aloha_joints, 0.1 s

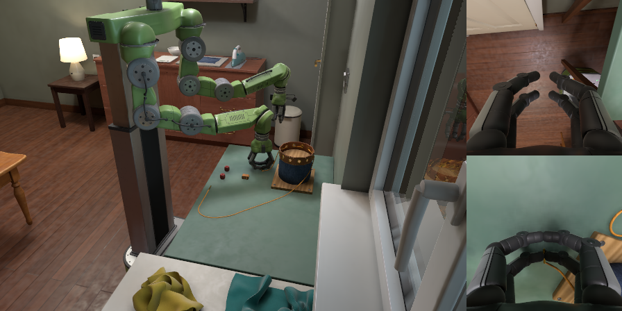R joints -36 -3 64 32 37 -114 47, 461 74 808, 1 0 -100, 90 44 1, 0, tips 18 -6 129, 18 5 129, -18 7 131, -18 -8 130. L joints 35 -9 71 46 53 -139 108, 442 453 891, 0 0 -100, 0 -100 0, 14, tips 19 15 146, 18 -15 147, -18 -16 146, -18 16 147. Torso joints 706. Base. Camera 818 -1249 1638, -30 82 -49, 94 35 0
[0.613, -0.155, 1.244, 0.808, 0.933, -2.434, 1.891, 0.11, 0.019, 0.015, 0.146, 0.018, -0.015, 0.147, -0.018, -0.016, 0.146, -0.018, 0.016, 0.147, -0.622, -0.047, 1.124, 0.560, 0.651, -1.993, 0.829, 0.00, 0.018, -0.006, 0.129, 0.018, 0.005, 0.129, -0.018, 0.007, 0.131, -0.018, -0.008, 0.130, 0.706, 0.000, 0.000, 0.000]

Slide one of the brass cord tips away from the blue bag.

[0.613, -0.154, 1.243, 0.808, 0.933, -2.433, 1.890, 0.11, 0.019, 0.015, 0.147, 0.018, -0.015, 0.147, -0.018, -0.016, 0.146, -0.018, 0.016, 0.147, -0.621, -0.045, 1.131, 0.556, 0.657, -2.004, 0.833, 0.00, 0.018, 0.001, 0.125, 0.018, -0.006, 0.122, -0.018, -0.007, 0.122, -0.018, 0.006, 0.121, 0.706, 0.000, 0.000, 0.000]
